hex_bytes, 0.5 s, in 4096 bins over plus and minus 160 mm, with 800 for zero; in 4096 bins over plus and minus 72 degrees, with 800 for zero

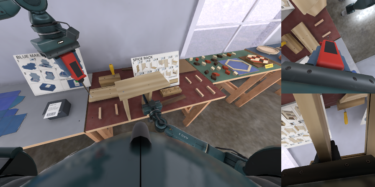R 33 467 391, -33 -1 94, -94 -1 -33, 16. L -272 221 327, 0 100 -1, -49 -1 -87, 42. Base. Head 0 49. Camera 1404, 0 75 66, 100 0 0

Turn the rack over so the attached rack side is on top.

8007F87FF7C57FF808FFF800800800800800800B63800800800800800
